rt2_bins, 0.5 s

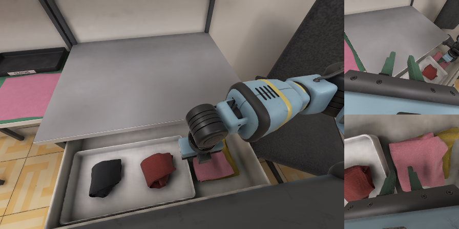R 366 -120 45, 1 -5 -100, 1 -100 5, 29. L 461 284 332, 61 -61 -51, -70 -71 0, 30. Base. Head -10 55. Camera 228 -13 510, 56 -10 -82, -18 -98 0

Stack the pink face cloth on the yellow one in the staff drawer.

0 127 128 124 129 128 128 187 128 128 128 128 128 128 186 128 128 128 128 128
